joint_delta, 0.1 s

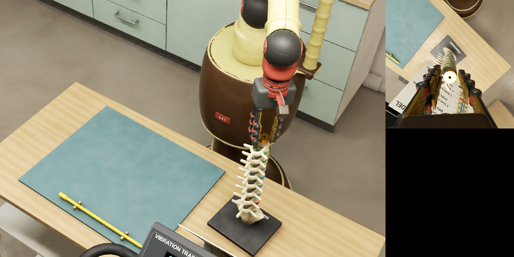R joints -31 11 20 78 0 71 166, 545 305 379, -1 -1 -100, -71 71 0, 37. Torso joints 193. Base. Camera 1500 678 1417, -60 -37 -72, -57 82 5

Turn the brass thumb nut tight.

R499499500501497500280500 B500500500
